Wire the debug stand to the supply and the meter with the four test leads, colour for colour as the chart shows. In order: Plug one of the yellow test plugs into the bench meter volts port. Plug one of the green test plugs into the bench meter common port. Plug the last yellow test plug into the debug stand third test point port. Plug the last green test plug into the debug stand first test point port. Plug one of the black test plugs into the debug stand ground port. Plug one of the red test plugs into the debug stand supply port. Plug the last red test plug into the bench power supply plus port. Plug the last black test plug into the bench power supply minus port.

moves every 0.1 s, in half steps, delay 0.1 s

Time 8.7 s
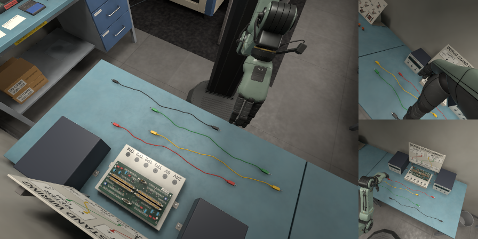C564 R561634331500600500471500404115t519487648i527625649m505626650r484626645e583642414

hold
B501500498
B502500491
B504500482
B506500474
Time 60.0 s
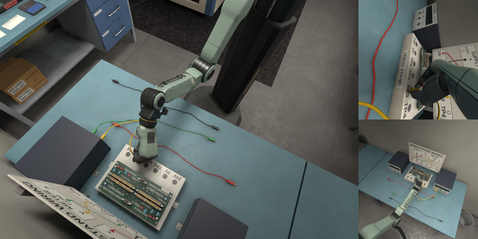C564 R464689299442578475541501409000t523545648i521569651m508554576r487552568e533670401

R490526505
hold
R490524503
R494516502
R498506500
R498502500
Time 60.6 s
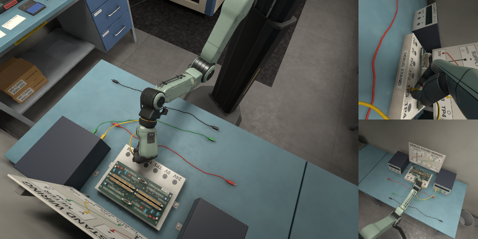C564 R464689299442578476541502409000t523545648i521569651m508554576r487552568e533670401

R500498500t500521492i504476490
Rt499507498i501492498
Rt499500500i500501500
R498498502
Rt500500499
Rt500499499i500500499
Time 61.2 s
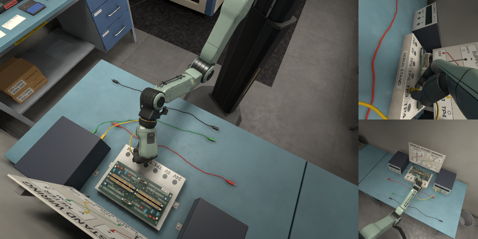C564 R464688299443578477541502409001t523543648i521572651m508554576r487552568e533670401

Rt500497499i500502499
Rt499492500i499507499m500499503r500499503
Rt498493501i499507499m500499505r500499506
Rt497496501i499504500m500499510r500499506
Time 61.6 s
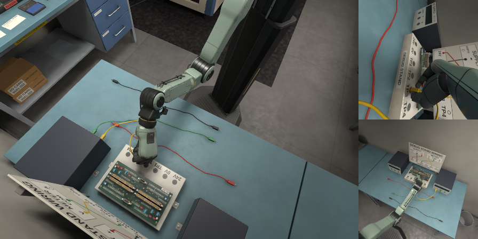C564 R464688299442578477541502409008t522538648i521576650m508553577r487551569e533670400

R502500500i500500501r500499506
R504496502i500498500r500498505
R508490503m500500503r500498505
R517478507500502498500m499500503
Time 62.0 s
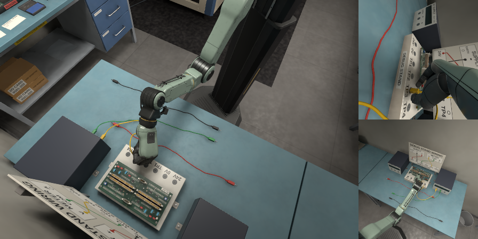C564 R465687300442578476541502409010t520535649i521577650m508552586r487549578e533670401

R525472510500502496500
R535474515499506488500m500500502
R544480520498510478500
R548486522498514470500
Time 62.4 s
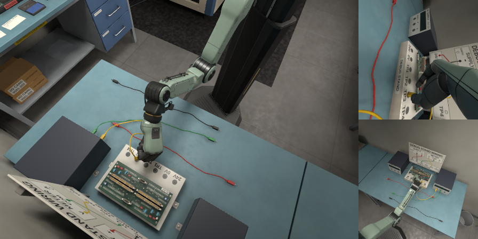C564 R473682303449583478536498407010t520535649i521577650m508552589r487548579e535671402

R548492522497516466500
R548496522497516466500
R546496524497516466500
R546498524497516466500
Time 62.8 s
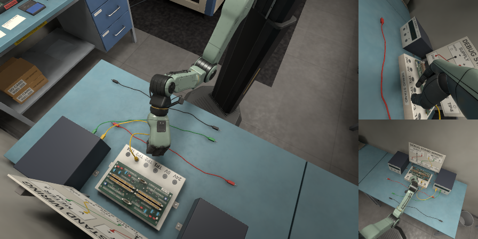C564 R485681309469593481523488403010t520535649i521577650m508552589r487548579e538674405

R546500524497514466500
R548502524495514466500
R546504526497516466500
R546502526497516466500
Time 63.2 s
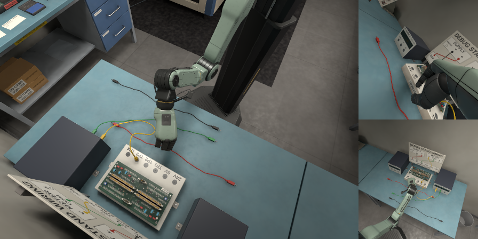C564 R495681313488597480509481402010t520535649i521577650m508552589r487548579e540676409

R548504524497516466500
R546506524497516466500
R546506526497514466500
R548506526495514466500
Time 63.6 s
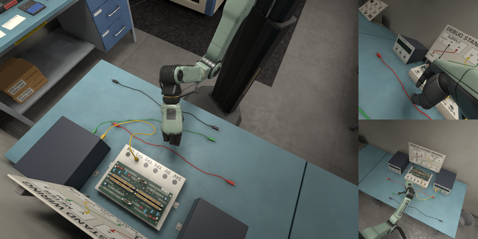C564 R508682320514597478490479403010t520535649i521577650m508552589r487548579e546680417

R548508524495516466500
R548510524497516466500
R546512524497514466500
R546516524497514466500
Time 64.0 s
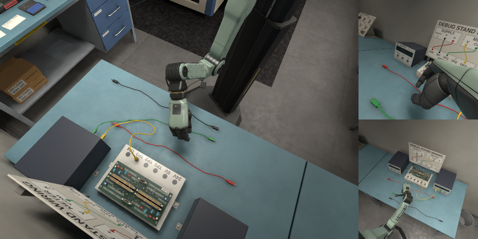C564 R519684325535589472473481406010t520535649i521577650m508552589r487548579e553684425

R548518524495516466500
R548520522495516466500
R546524520497514466500
R542530517497514466500
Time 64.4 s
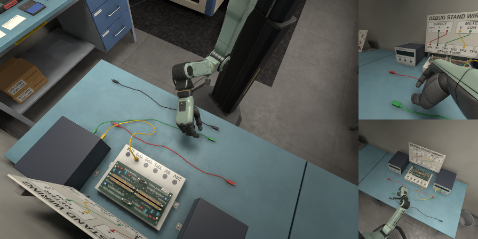C564 R529687329551579465459486410010t520535649i521577650m508552589r487548579e560686433

R535532511495514468500
R527532506496512476500
R518528502499508484500
R510518501
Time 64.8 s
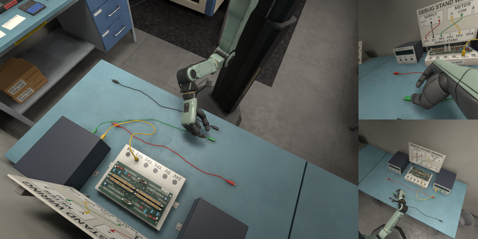C564 R537693331562566458449494414010t520535649i521577650m508552589r487548579e568687442

R504512500500500498500
hold
hold
hold
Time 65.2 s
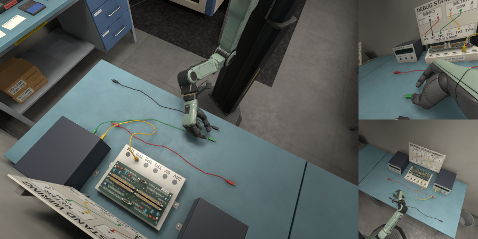C564 R538695331563565457448495415010t520535649i521577650m508552589r487548579e570687444

R506506496500498500500
R513514489500494500500
R519524486500490500500
R521532486500486500500
R515530489500490500500
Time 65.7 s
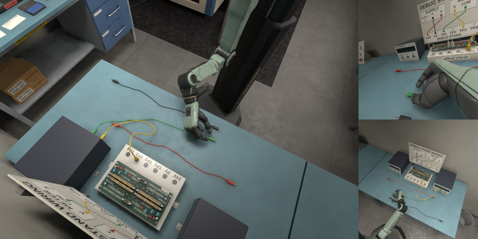C564 R541699329566565461453495412010t520535649i521577650m508552589r487548579e569687442

R509526493
R508518497
R508516497
R506516498t495501500i500498500
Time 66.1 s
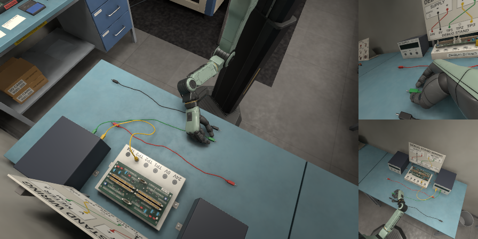C564 R543703328567564463456494410008t524537648i521577650m508552589r487548579e568687442

Rt495502500i500497500
Ri500497500
Rt495503500i500496500
Rt495503500i500496500
Rt495504500i500495500
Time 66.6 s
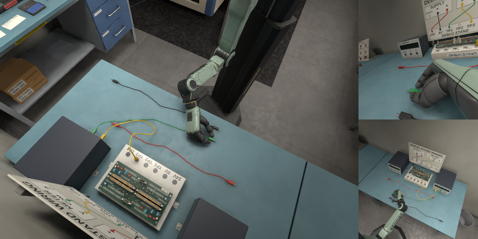C564 R543703327567564462456494411006t524538649i521575650m508552589r487548579e568687442

Rt495504500i501494500
Rt495505500i501494500
Rt495505500i501493500
Rt495501499i500497499
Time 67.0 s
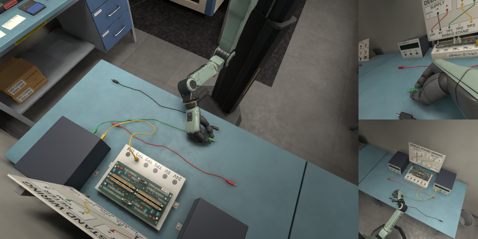C564 R543703327567564462456494411001t525542650i522571651m508552589r487548579e569687442

Rt495507498i501491497m500500499r500500499
Rt496512496i502486495m500500496r500500497
Rt496516495i502483494r500500496
Ri502483495m500500496
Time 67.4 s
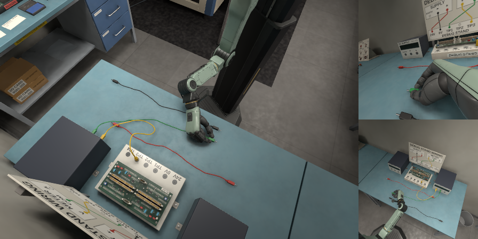C564 R543703327567564462456494411000t525543649i522569651m508552586r487548577e569687442

R504512500m500500496r500500497
R504508500m500500496r500500497
R504498502
R502486502m500500496r500501497
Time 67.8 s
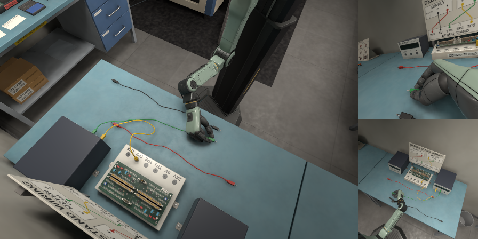C564 R543703327567565463456494411000t523543649i522568651m508552582r487548573e569687442

R502474500
R500464500t500511497i502488496m500500496r500501497
R500468500t500508498i501491497m500501498r500501497
R500478500r500501498
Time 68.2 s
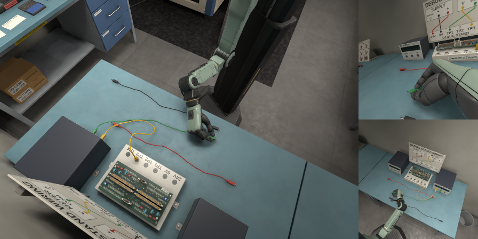C564 R544696327567565463456495411000t522542649i521569651m508553577r487550570e568687441

R500488500m500501500
R500496500500498500500t501509498m500500501r500501501
hold
Rm500500501r500500501
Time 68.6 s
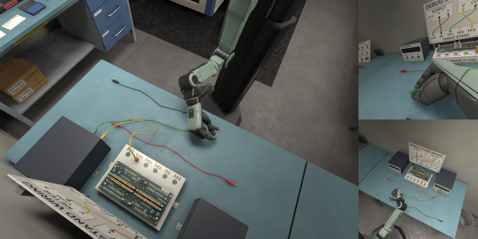C564 R544695327567565464456495410000t522542649i521569651m508553578r487551569e567687441

hold
R498496498
R494492495500500502500
R485486489501498510500
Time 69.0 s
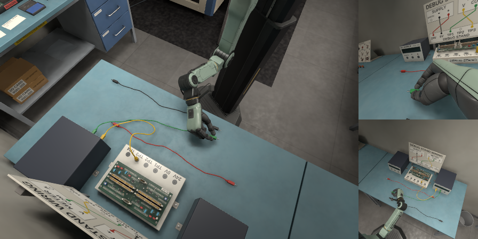C564 R543694327567565464456495410000t522542650i521569651m508553578r487551570e567687441

R477478484501492518500
R470470478502488526500
R466464473501488532500
R463462471501488534500
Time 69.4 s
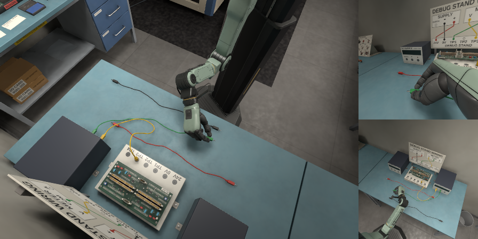C564 R536688322556577469465488407000t522542650i521569651m508553578r487551570e560686431

R461462471503486534500
R461462471503486534500
R459464469501486534500
R459466469501486534500
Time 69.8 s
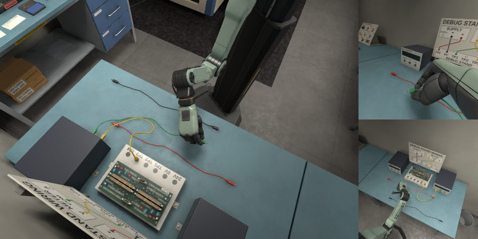C564 R527681316537589475479482404000t522542650i521569651m508553578r487551570e551682419

R459468469503488534500
R459470469503488534500i501492497
R461472469501486534500
R459474469501486534500t501510497i501490497
